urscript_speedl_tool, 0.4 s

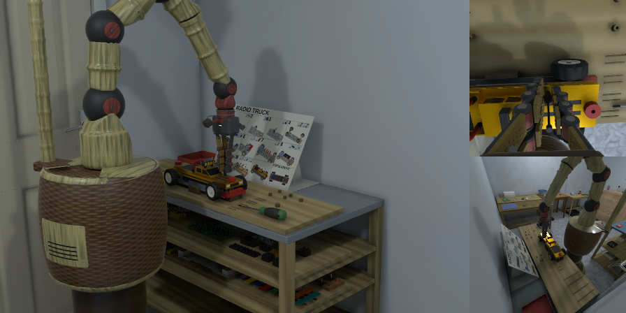R -37 582 2159, 0 100 -3, 67 -2 -74, 10. Camera 697, 0 25 97, 100 1 0

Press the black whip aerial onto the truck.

speedl(in_tool([0.002, 0.002, -0.001, 0.00, 0.00, 0.00]), a=5)
rq_move(206)
